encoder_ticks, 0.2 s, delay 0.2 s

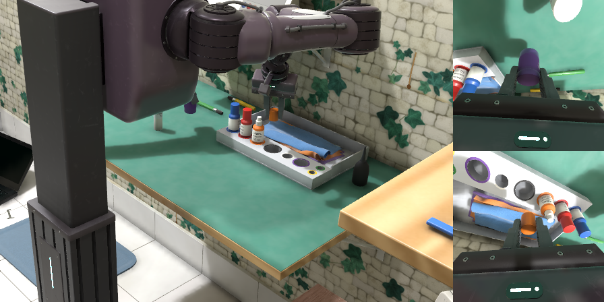R joints 89 23 -102 96 -65 -15 132, 509 -13 142, 26 14 -96, -50 87 -1, 24. L joints 6 51 -12 113 -72 -41 88, 468 269 100, 40 -12 -91, 28 96 0, 35. Torso joints 809. Base. Camera -694 -990 852, 64 61 -48, 71 -71 5
3058,2305,884,3144,1310,1882,3549,24,2113,2629,1910,3339,1229,1586,3051,35,809,0,0,2048

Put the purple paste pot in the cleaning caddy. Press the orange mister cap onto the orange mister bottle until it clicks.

3050,2214,889,3086,1300,1879,3585,0,2136,2626,1865,3365,1229,1586,3049,0,809,0,0,2048
